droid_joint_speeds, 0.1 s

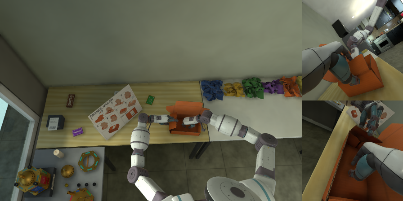R joints 73 41 -74 93 76 -47 -19, 701 -77 822, -1 1 -100, 45 89 0, 8, tips 22 38 152, 24 78 153, 8 54 89. L joints 60 26 -39 64 126 -78 -92, 734 52 910, -6 -73 -68, 11 68 -73, 49, tips 21 -7 154, 22 -101 156, 9 -54 84. Torso joints 513. Base. Camera 88 345 2578, 47 -9 -88, -20 -98 -1

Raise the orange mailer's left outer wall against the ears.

[0.00, 0.00, 0.00, 0.00, 0.00, 0.00, 0.00, 0.89, 0.000, 0.000, 0.000, 0.000, 0.000, 0.000, 0.000, 0.000, 0.000, -0.01, -0.01, 0.00, 0.03, -0.01, 0.02, 0.02, 0.71, 0.004, 0.015, 0.007, -0.001, -0.016, 0.008, 0.000, 0.000, 0.000, 0.000, 0.000, 0.000, 0.00]
